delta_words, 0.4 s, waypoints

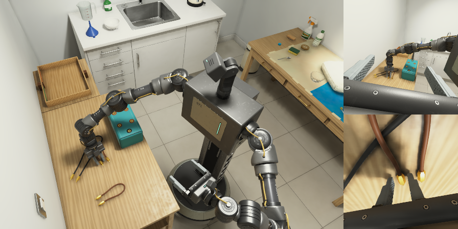R -394 1406 725, 24 93 -29, 77 0 63, 30. L 80 876 416, -69 7 72, 72 19 67, 110. Base. Camera 1428, 3 78 62, 100 -4 0

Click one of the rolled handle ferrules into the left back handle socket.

R down 8 tipaway 0 L right 0 B500500500
